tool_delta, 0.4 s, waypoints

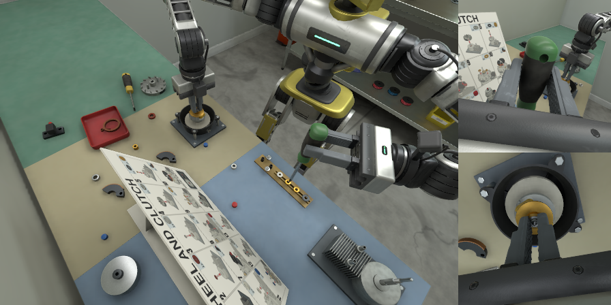R -79 506 507, 0 100 -1, 84 1 54, 9. L 165 313 236, -94 6 33, 33 0 94, 31. Base. Camera 594, 4 83 56, 100 -5 0

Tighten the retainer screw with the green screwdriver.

R500500491500500500517 L501524546508500500469 B500500500
